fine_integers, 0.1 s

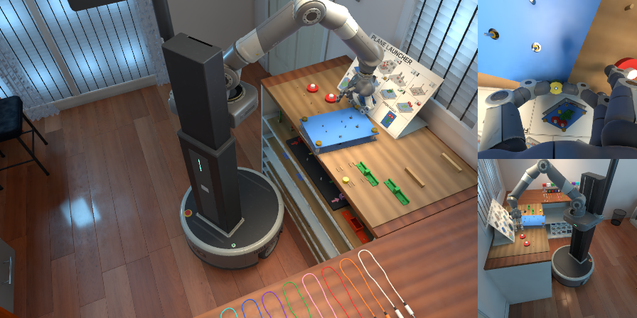R 475 -410 860, 0 0 -100, 39 92 0, 17, tips 0 -24 158, 30 95 176, 0 17 159, -30 96 176. Base. Camera -793 -794 1955, 49 44 -76, 62 -78 -5
47511,-41042,86034,6240,30777,-48,1719,0,-2367,15778,3034,9466,17604,0,1682,15949,-3034,9604,17608,0,0,0

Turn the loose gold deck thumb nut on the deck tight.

47511,-41051,86116,6415,30753,-19,283,0,-1866,15576,3034,9544,17534,0,781,15647,-3034,9565,17627,-23,0,-1
